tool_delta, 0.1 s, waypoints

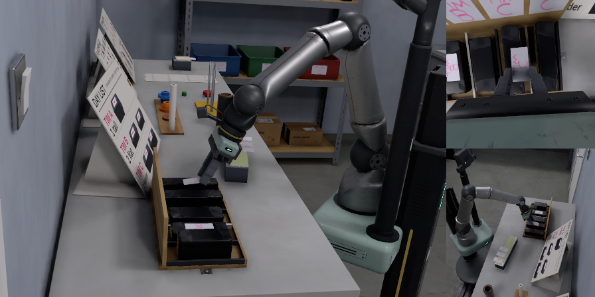R -4 585 1279, -43 90 -6, -15 0 99, 32. Base. Camera 1472, 3 37 93, 100 -8 0

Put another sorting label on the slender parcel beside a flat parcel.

R508487506500501500496 B500500500
